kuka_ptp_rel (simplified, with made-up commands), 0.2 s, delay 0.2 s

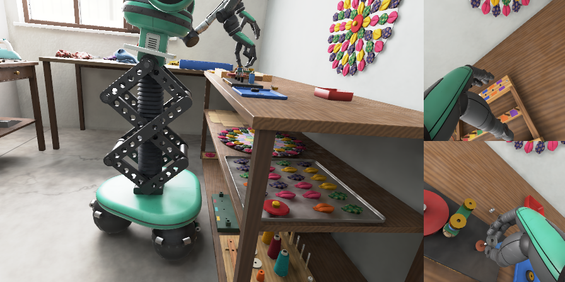R joints 118 24 -116 133 55 -79 117, 376 -5 897, 1 0 -100, 100 0 1, 18, tips 15 31 124, 24 64 125, 7 64 124, -10 43 56, -22 42 51. L joints 30 59 13 117 61 -99 16, 468 392 1051, 0 0 -100, -100 0 0, 96, tips 15 12 123, 21 -106 124, 4 -106 125, -13 -107 122, -28 -104 102. Torso joints 231. Base. Camera 119 -1169 916, 12 94 -31, 99 -10 9

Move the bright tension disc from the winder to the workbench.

R: PTP_REL {A1 -0.83, A2 -2.32, A3 0.39, A4 -9.08, A5 1.71, A6 3.59, A7 -5.79}
R: GRIP(2.7)
L: PTP_REL {A1 -0.06, A2 -0.02, A3 0.05, A4 -0.05, A5 -0.01, A6 0.04, A7 -0.06}
